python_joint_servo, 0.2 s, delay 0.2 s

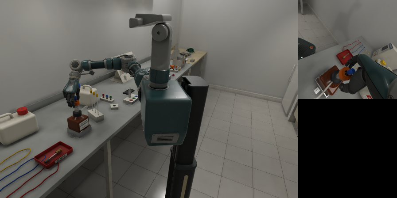R joints 111 77 -115 82 131 -77 -79, 481 -388 213, 0 -1 -100, 20 98 -1, 57, tips 15 11 124, 23 82 126, 6 83 125, -10 40 66, -22 39 60. Torso joints 709. Base. Camera 179 655 745, -13 -89 -43, -99 11 5
arm.servo_j([1.931, 1.336, -2.011, 1.439, 2.282, -1.340, -1.384])
arm.gripper.move(0.057)
arm.move_thumb(0.015, 0.011, 0.124)
arm.move_index(0.023, 0.082, 0.126)
arm.move_middle(0.006, 0.083, 0.125)
arm.move_ring(-0.010, 0.040, 0.066)
arm.move_little(-0.022, 0.039, 0.060)
torso.move(0.709)
base.move(0.000, 0.000, 0.000)

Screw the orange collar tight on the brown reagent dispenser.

arm.servo_j([1.852, 1.069, -2.022, 1.183, 2.303, -1.793, -2.136])
arm.gripper.move(0.056)
arm.move_little(-0.021, 0.039, 0.060)
